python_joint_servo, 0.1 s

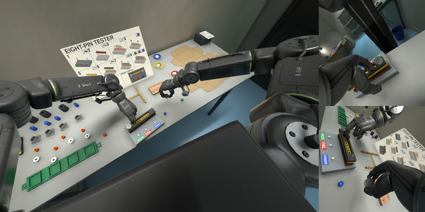R joints 92 67 -121 116 76 -27 0, 443 -216 915, 0 0 -100, 62 79 -1, 20, tips 13 22 104, 21 54 105, 5 54 105, -8 35 48, -18 35 44. L joints 88 11 -123 77 -42 67 66, 413 9 886, -1 -1 -100, 93 37 -1, 42, tips 13 -12 105, 20 -67 106, 5 -66 105, -8 -34 55, -18 -33 50. Torso joints 781. Base. Camera 114 -29 1435, 47 -21 -86, -40 -92 0
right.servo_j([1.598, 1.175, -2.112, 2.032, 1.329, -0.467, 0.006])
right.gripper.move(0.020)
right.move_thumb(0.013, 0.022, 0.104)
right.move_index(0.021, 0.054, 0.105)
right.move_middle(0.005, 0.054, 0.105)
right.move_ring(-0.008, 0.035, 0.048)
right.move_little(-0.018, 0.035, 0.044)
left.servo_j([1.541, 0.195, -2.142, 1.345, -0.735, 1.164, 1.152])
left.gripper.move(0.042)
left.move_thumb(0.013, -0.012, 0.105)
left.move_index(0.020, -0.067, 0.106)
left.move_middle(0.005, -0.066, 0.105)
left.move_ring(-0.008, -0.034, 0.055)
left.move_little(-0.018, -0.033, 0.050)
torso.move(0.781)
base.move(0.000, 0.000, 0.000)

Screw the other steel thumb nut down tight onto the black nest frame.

right.servo_j([1.490, 1.138, -1.988, 2.193, 0.820, -0.648, 0.693])
right.gripper.move(0.005)
right.move_thumb(0.014, 0.040, 0.099)
right.move_index(0.019, 0.044, 0.102)
right.move_middle(0.005, 0.045, 0.101)
right.move_ring(-0.008, 0.035, 0.047)
right.move_little(-0.018, 0.035, 0.043)
left.servo_j([1.538, 0.190, -2.149, 1.344, -0.745, 1.154, 1.154])
left.gripper.move(0.044)
left.move_index(0.020, -0.062, 0.105)
left.move_middle(0.005, -0.076, 0.107)
left.move_ring(-0.008, -0.034, 0.054)
torso.move(0.779)
